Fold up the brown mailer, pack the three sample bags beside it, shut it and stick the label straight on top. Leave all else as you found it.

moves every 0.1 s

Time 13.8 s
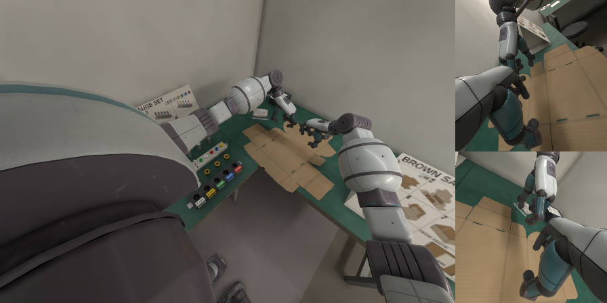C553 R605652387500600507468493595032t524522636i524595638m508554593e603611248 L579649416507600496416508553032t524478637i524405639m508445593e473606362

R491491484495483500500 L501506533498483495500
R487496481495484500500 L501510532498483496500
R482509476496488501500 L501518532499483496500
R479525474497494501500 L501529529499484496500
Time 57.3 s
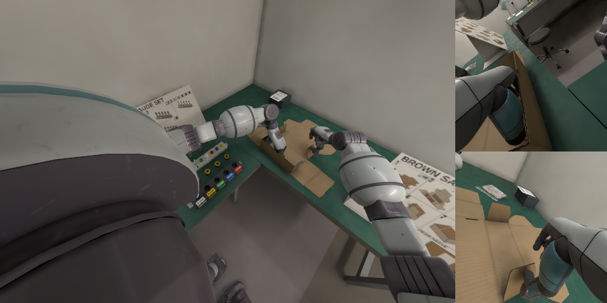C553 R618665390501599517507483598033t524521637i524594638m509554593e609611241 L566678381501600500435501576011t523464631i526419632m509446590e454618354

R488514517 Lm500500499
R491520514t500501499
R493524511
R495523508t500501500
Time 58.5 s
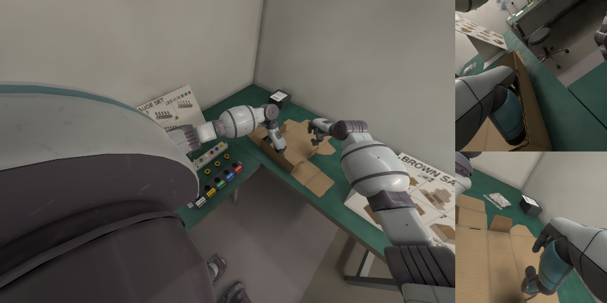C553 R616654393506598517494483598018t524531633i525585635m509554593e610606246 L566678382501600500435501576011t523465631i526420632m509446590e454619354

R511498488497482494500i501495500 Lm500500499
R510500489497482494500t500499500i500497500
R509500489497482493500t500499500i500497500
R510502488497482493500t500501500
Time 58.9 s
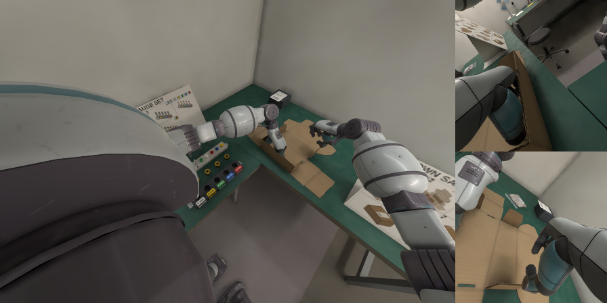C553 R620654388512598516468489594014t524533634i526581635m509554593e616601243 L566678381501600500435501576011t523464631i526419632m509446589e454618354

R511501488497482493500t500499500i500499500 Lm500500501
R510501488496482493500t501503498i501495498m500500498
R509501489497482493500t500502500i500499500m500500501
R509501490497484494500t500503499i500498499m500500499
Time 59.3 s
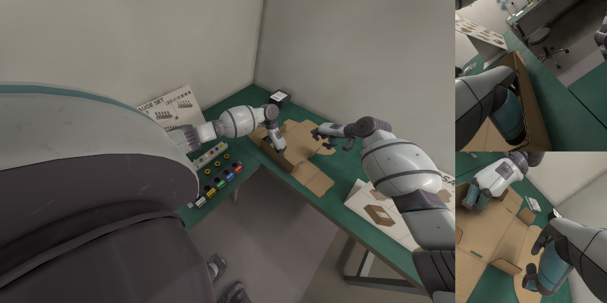C553 R624653382519597517444497583011t524535633i526579634m509554592e618598243 L566678381501600500435501576011t523465631i526419632m509446590e454618354

R506501493498490496500t500501501i500502501m500500501
Ri500502501
R501503501
Li499497503
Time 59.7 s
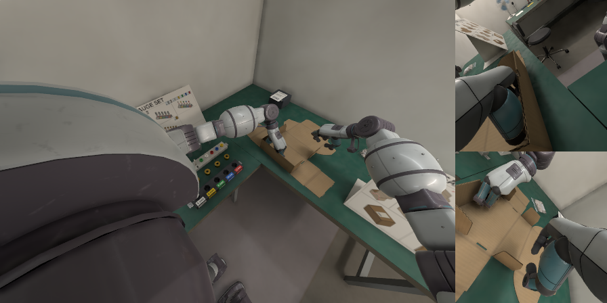C553 R626654381521596517439499579011t524536634i526581635m509554593e619596243 L566678381501600500435501576011t523465631i526419632m509446590e454618354

hold
R500504501i500499500
R500519501t500501500
R501535501i500498500
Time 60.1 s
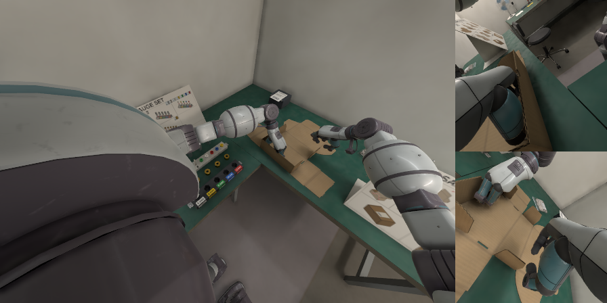C553 R626658381520597516439499579010t524536634i526580635m509554593e618597243 L566678381501600500435501576011t523464631i526419632m509446590e454618354

R501537501t500504500i500495500 Li499498503
R501525502e495506503
R500513501t500504500i501495500
Ri501495500 Lm500500499
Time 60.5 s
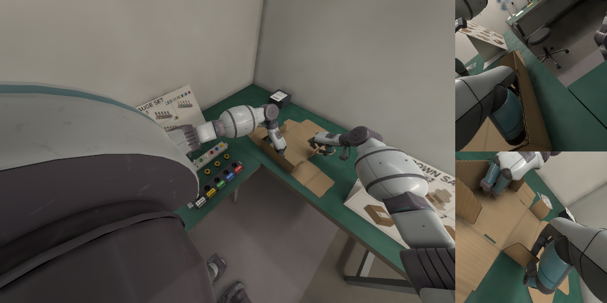C553 R626667381520597516439500579004t524540634i527575636m509554593e615601244 L566678381501600500435501576011t523464631i526419632m509446590e454618354

Rt500502500i501495500
Rt500503500i501495500
Rt500504500i500495500
Rt500504500i500495500 Lm500500501
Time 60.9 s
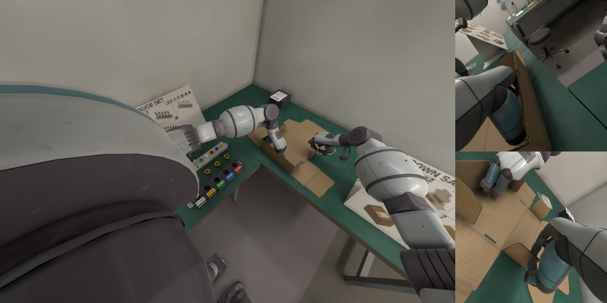C553 R626667381521596516439499579000t524544634i527568636m509554593e615601244 L566678381501600500435501576011t523464631i526419632m509446589e454618354

Rt500504500i500496500
Rt500505500
Rt500503498i501496498
Rt501510494i502489493m500500497
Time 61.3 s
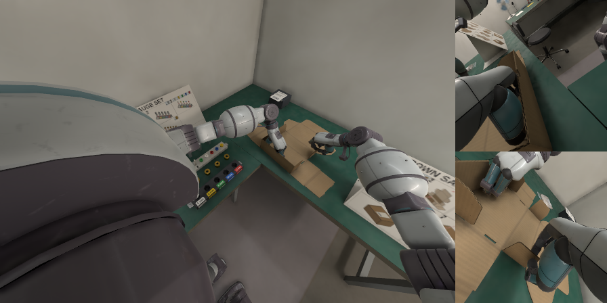C553 R626667381520596516439499579000t524547634i528567636m509554593e615601244 L566678381501600500435501576011t523464631i526419632m509446590e454618354

Rt503517489i504482488m500499496
R500501501t503519488i504481487
R496495497500500498500t503520489i504480487m500500496
R491489492502500497500m500500496
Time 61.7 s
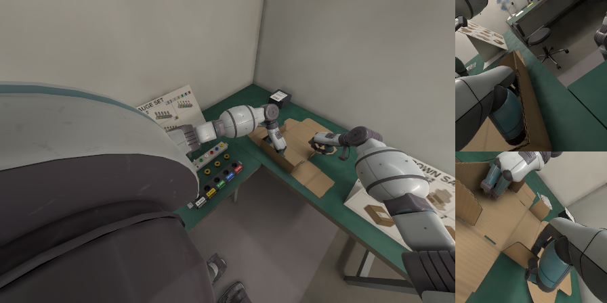C553 R624666380522596517439500579000t525548633i528566636m509554588e616601243 L566678381501600499435501576011t523464631i526419632m509446590e454618353

R486487489503500496500m500500496
R484489488503500496500m500500496
R481491488502500496500
R480495487502499496500i504480485m500500496
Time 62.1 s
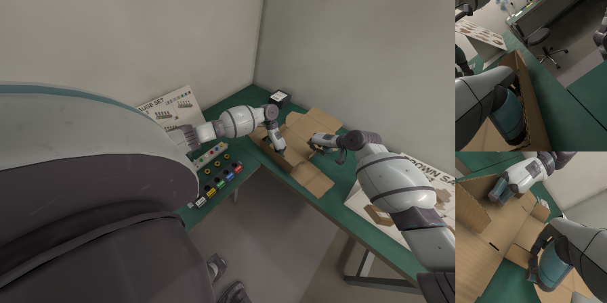C553 R619660375528593522439500580000t524548633i528566637m509554583e620603234 L566678381501600500435501576011t523465631i526420632m509446590e454618354

R479498487502499496500 Li499497503
R479501486502500497500m500501497
R479504486502500497500
R479508487503499496500
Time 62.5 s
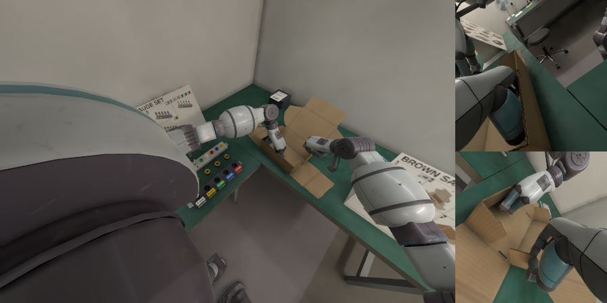C553 R611660370534590526439499579000t524548633i528566637m509555580e622607226 L566678381501600499435501576011t523465631i526419632m509446590e454619354

R481511488503499496500m500501499
R483515488502500497500 L498509501
R488519492500500498500 L500491503
R494520496 L502470505500498501500
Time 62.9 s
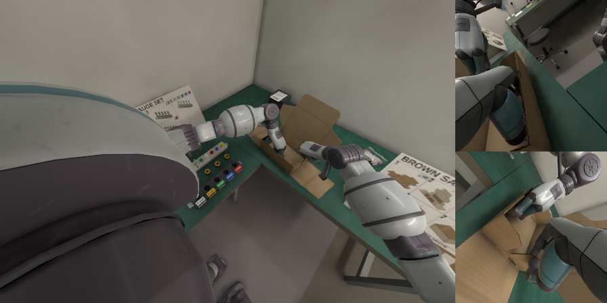C553 R605663365537588530439499579000t524547633i528566635m509556579e621611219 L565675381500600499435500576014t524466632i526417635m509446590e454618354

R500516499499499499500 L505452507
R502514500 L506448507500498500500t500501501m500500503
R502514500499500500500 L504451509500497500500
L500457515499496500500t500502500i500498500
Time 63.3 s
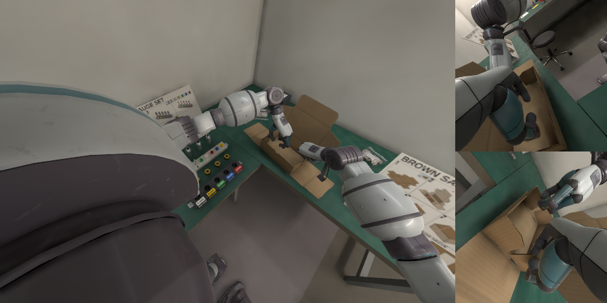C553 R605664365538588530439499579000t524547633i528565635m509556579e620612219 L567653384500600501432500573015t524467633i526417635m509446593e453612359

R503513501 L491473529498494499500t500506500i499495500
L482490541497492498500t500509500i499492500
L476501548497491498500t500510504i498491503
L476504549498491498500
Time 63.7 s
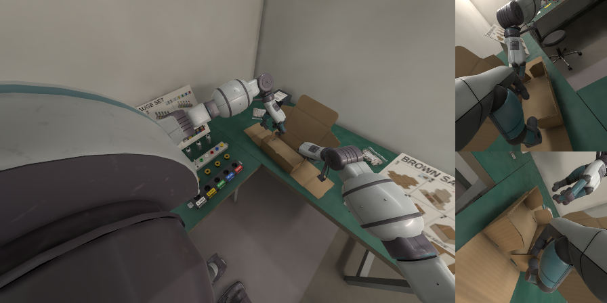C553 R605663365538588530439499579000t524547632i528565635m509556579e620612219 L559647400504600497424505565029t524476635i524408637m509446593e450608362

L477506548498491498500
L477508547498491498500
L479516545498491497500
L481525543498492497500
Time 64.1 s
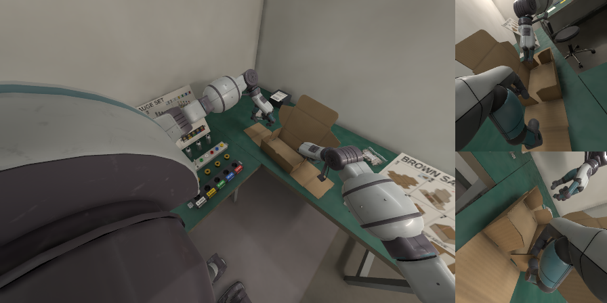C553 R605664365538588530439499579000t524547632i528565635m509556579e620612219 L549651419509599494417511554032t524478637i524406638m509446593e447605363

L484534539498493497500
L487539536499494497500
L488542534499495497500
L488539531499495497500
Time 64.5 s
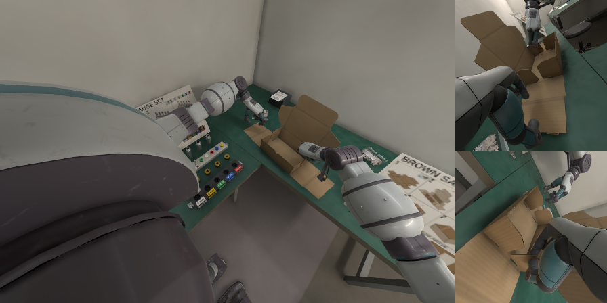C553 R605664365538588530439499579000t524547632i528565635m509556579e620612219 L543666434515599491413517547032t524478637i524406638m509446593e453606363

L493526519
L499511508
L502503502
hold
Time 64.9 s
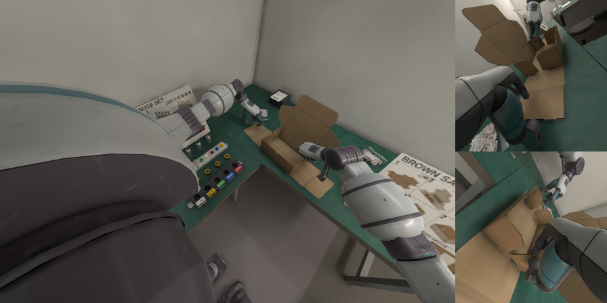C553 R605664365538588530439499579000t524547632i528565635m509556579e620612219 L541670437516598492413518545032t524478637i524406638m509446593e457606364

hold
hold
L502503502
L503503502
hold
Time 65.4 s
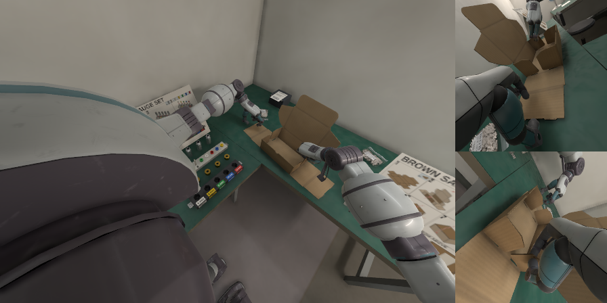C553 R605664365538588530439499579000t524547632i528565635m509556579e620612219 L542670437516598492413517545032t524478637i524406638m509446593e457606364

hold
hold
R501515499
R498517498
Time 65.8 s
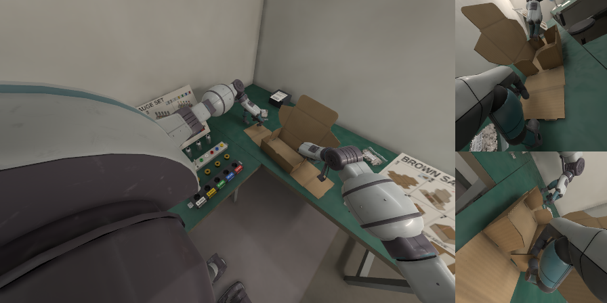C553 R604664365538588530439499579000t524547632i528565635m509556579e620613219 L542670437516598492413517545032t524478637i524406638m509446593e457606364

R496518497
R496517498
R499514499
hold
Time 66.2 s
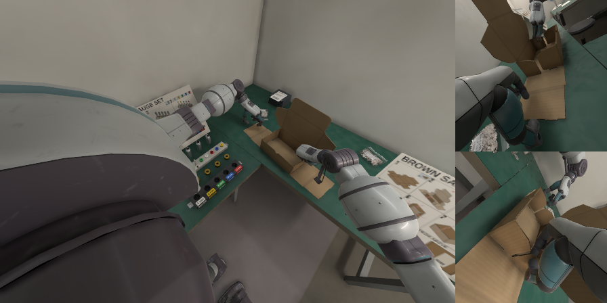C553 R602666364538587530439499579000t524547633i528565635m509556579e619614218 L542670437516598492413517545032t524478637i524406638m509446593e457606364

R501512500
hold
hold
L504514501500501500500
L506523501500502500500
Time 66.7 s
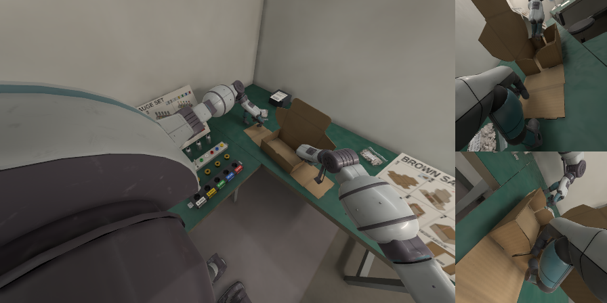C553 R602666364538588530439499579000t524547633i528565635m509556579e619614218 L543674437516598492413518546032t524478637i524406638m509446593e459606364

L506520501499502500500
hold
L504507497
L506507494t498500501
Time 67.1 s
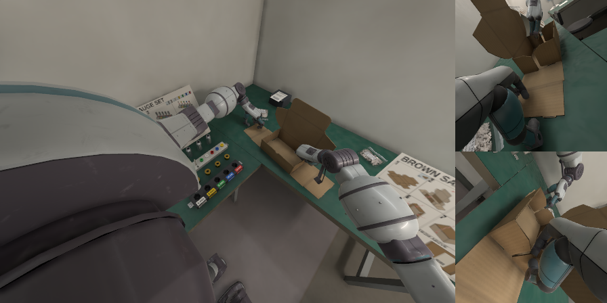C553 R603666364538588530439499579000t524547633i528565635m509556579e619614218 L544676437515599492413517547032t524479636i524406638m509446593e463606364

L508507492
L508507491e495505497
L506507494e496503498
L504506496
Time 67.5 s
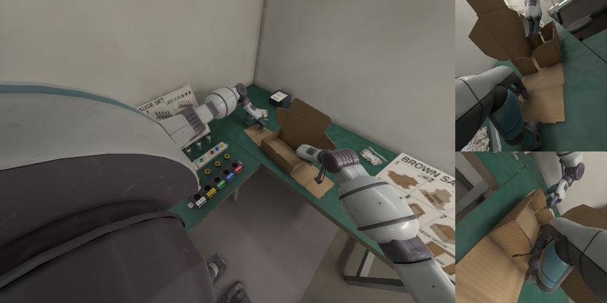C553 R603666364538588530439499579000t524547633i528565635m509556579e619614218 L545675435514599493413516547033t521479636i524406638m509446593e460606363

L505498497t503499501
L505490497t503498500i501501497
L506483496499500499500t503496499i500501500
L506481495t503490496i501505499m500500498
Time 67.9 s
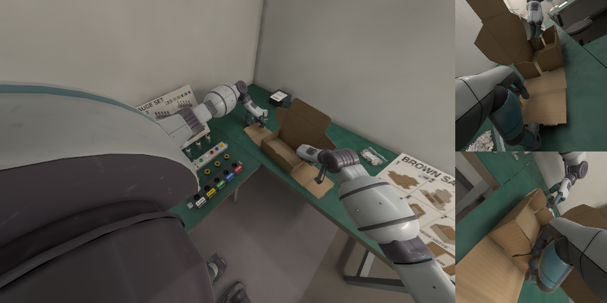C553 R602666363538588530439499579000t524546633i528565635m509556579e619614217 L545670433515599492414517548034t521481638i524407637m509446593e458606363

L508481491501502498500t503483495i501512499m500501496
L509482486502505497500t503481494i502514496
L512485482503506497500t503484496i501509498m500500496
L514489480503506497500t503489498i500499500m500500496
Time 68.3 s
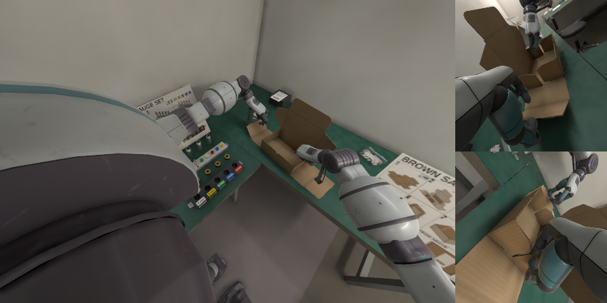C553 R603666364538588530439499579000t524546633i528565635m509556579e620614217 L548661430517599497418516554020t522474634i526420634m509446588e453606363

L516494478503506496500t503495500i499493502m500500496
L516499477502506496500t502491498i500500499m500500497
L516504477502506496500t501491498i501505497m500499498
L514508479503507496500
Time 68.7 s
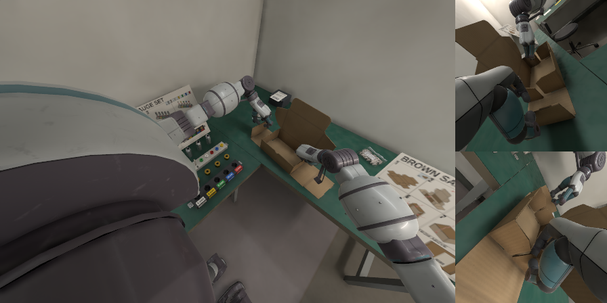C553 R602666364538588530439499579000t524547633i528565635m509556579e619614218 L553658421521598500424516562009t525462629i526420633m509446584e450609361

L509513486506508498500t500496501i501505498
L504516493509510500500t500498502i501504499
L501517496512510502500t500499503i501504499m500500501
L502513496514509503500t500496500i500505499
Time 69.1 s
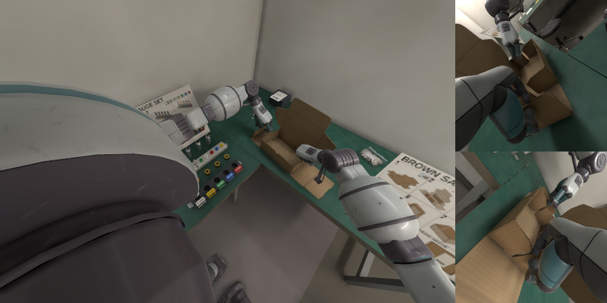C553 R602666364538588530439499579000t524546633i528565635m509556579e619614217 L555662417521597510432507573004t525459631i527424632m509445584e448611359

L502510496514509504500t500494499i500505500
L502509496514508504500t501493498i501506499
L502507497512505505500t501493498i501506499m500500499
L501506498511502507500t501493499i501506499e495494504
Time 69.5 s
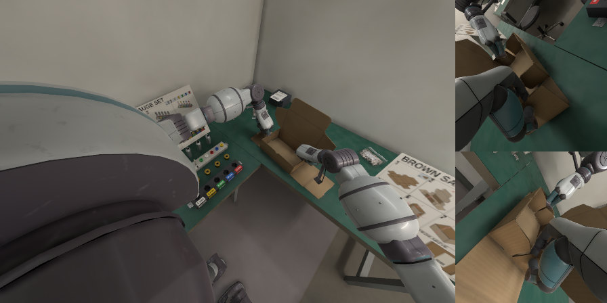C553 R602666364538588530439499579000t524546633i528565635m509556579e619614218 L555665417515594529440485579000t525453629i528431631m509445584e446610360

Re501499501 L501502498510500508500t501493499i501506499
L501500498509500507500t501492498i501507498m500500499
L501501498t501490497i501508497
Lt502488495i502509496m500500499
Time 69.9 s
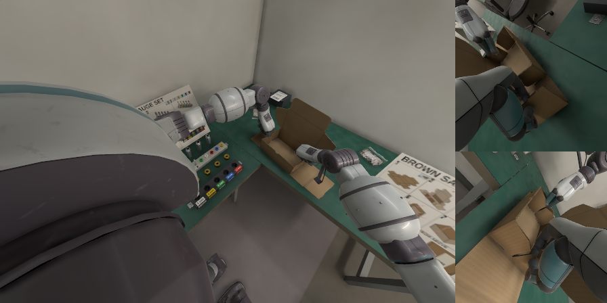C553 R602666364538588530439499579000t524546633i528565635m509556579e620613218 L555665416508592539442472576000t524452631i528432633m509445583e444608361

Lt502487494i502510495
L501499499500500501500t502487494i502511495m500500499
L503487496502500502500t502486493i501512494
L507473492503501503500t502485492i502512493m500500499
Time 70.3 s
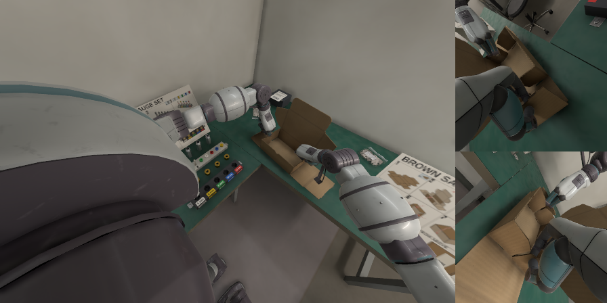C553 R602666364538588530439499579000t524546633i528565635m509556579e620613217 L555663415506591540442470576000t524452632i528433634m509445582e444607361

L512467486504501503500t503483491i503513492
L517469480504500503500
L520475474503500503500
L523481470502501503500t503482490i503514491m500499499
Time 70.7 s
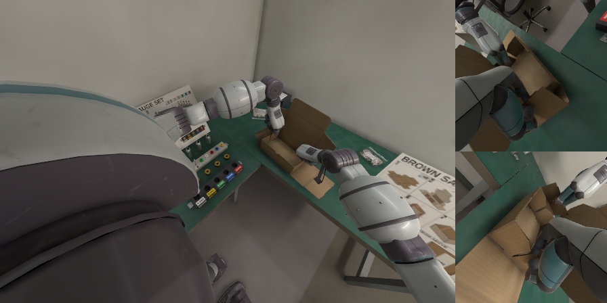C553 R602666364538588530439499579000t524546633i528565635m509556579e620613218 L562648407502588547443462573000t524452632i528433634m509445582e447604364

L525490468501501503500
L524497469501500502500t503481489i503516490m500499498
L516500480
L507501492i503517489
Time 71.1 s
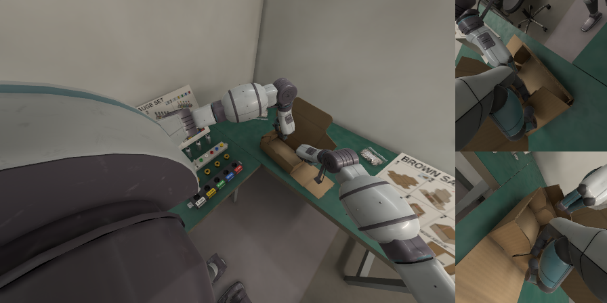C553 R602666364538588530439499579000t524546633i528565635m509556579e619613218 L569646397499587550444459572000t524452632i529432635m509444580e453606363

L502502499499501500500t504480488i503518488m500500499
L500502502498501500500
L494501512494501497500
L486500523489501493500
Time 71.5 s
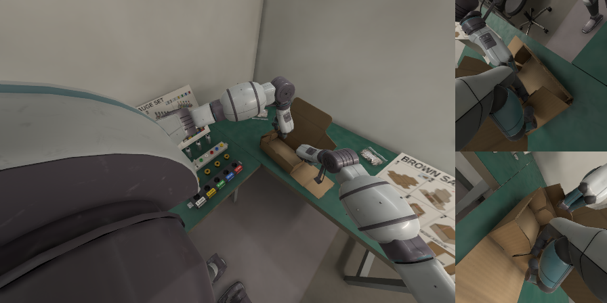C553 R602666364538588530439499579000t524547633i528565635m509556579e619613218 L567645399502589546443463574000t524452632i528432635m509444579e452606364

L479501531487501492500
L480501531488501492500
L488502520492500495500
L496502508496500498500
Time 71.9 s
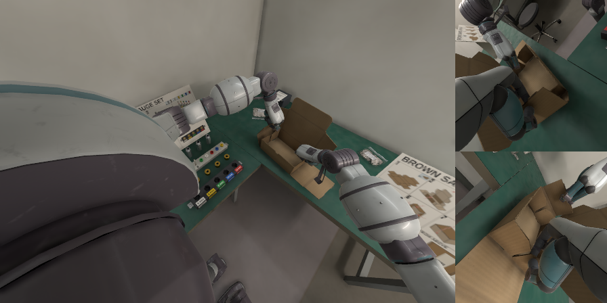C553 R602666363538588530439499579000t524546633i528565635m509556579e620613217 L560645408511593534440478577000t524452632i528433634m509444579e445604363

hold
hold
Lt503484491i503513492m500500499
Lt502487497i501510500m501500500
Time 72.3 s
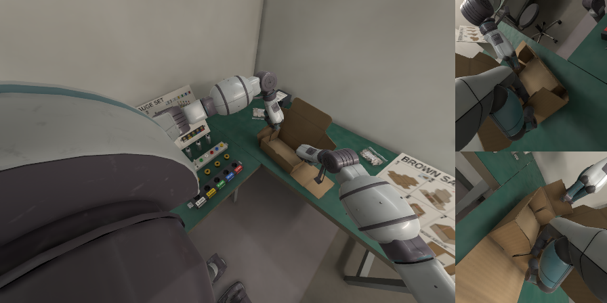C553 R602666364538588530439499579000t524546633i528565635m509556579e620613218 L560645408511593534440479577000t524452632i528433634m509444579e445604363

Lt501504513i497487517m500501504
Lt496533522i494455522m500502509
Lt497555517i494447515m499500509
Lt497553507i497452501m500500508
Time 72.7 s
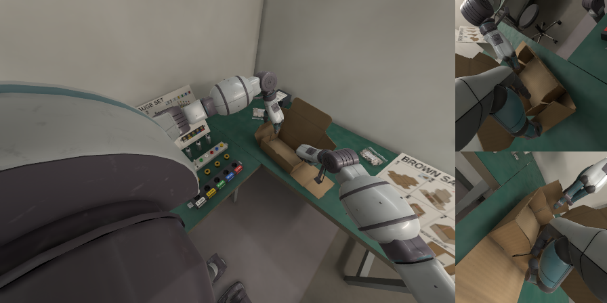C553 R602666364538588530439499579000t524546633i528565635m509556579e620613218 L560645408511593534441479578039t522479654i522394657m509446586e445604363

Lt500533498m500500507
Lt500514497i501489497
Lt500506498
Lt500503499
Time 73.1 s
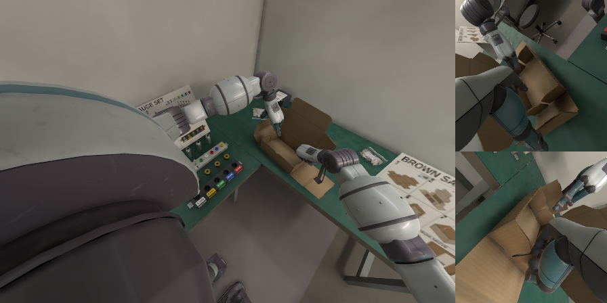C553 R602666364538588530439499579000t524546633i528565635m509556579e620613218 L560645408511593534441479578084t522513652i522370653m509446593e445604363

hold
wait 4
R501509500 L497493505496500497500t500497501i500503501
R501506500 L493485508493500495500
R501504500 L490480510491499494500
